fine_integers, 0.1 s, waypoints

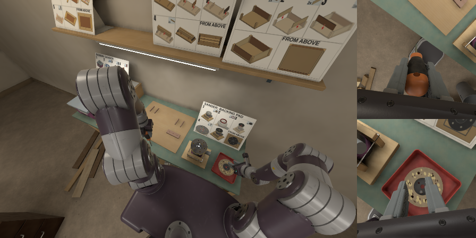R 391 -201 138, 43 38 -82, 64 -76 -1, 32. L 251 344 365, 1 1 -100, 41 -91 0, 33. Base. Camera 9 31 973, 55 25 -80, 42 -91 0
39130,-20083,13821,-26379,-9566,-8180,3193,25088,34411,36504,-30686,-6537,-127,3283,0,0,0

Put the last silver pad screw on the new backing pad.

39063,-20135,8791,-26377,-9696,-8227,3193,25108,34483,36487,-30720,-6441,-77,37,2,-76,0
